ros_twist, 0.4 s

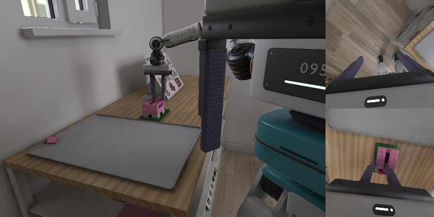R 141 -664 95, 0 0 -100, 65 -76 0, 40. L 428 104 264, 0 0 -100, 0 -100 0, 128. Base. Camera 582 201 386, -44 -83 -34, -88 48 -3

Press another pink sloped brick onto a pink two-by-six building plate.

right_twist: {linear: {x: 0.000, y: 0.000, z: 0.017}, angular: {x: 0.00, y: 0.00, z: 0.00}}
right_gripper: {position: 0.041}
left_twist: {linear: {x: 0.000, y: 0.000, z: 0.000}, angular: {x: 0.00, y: 0.00, z: 0.00}}
left_gripper: {position: 0.128}
cmd_vel: {linear: {x: 0.000, y: 0.000}, angular: {z: 0.000}}
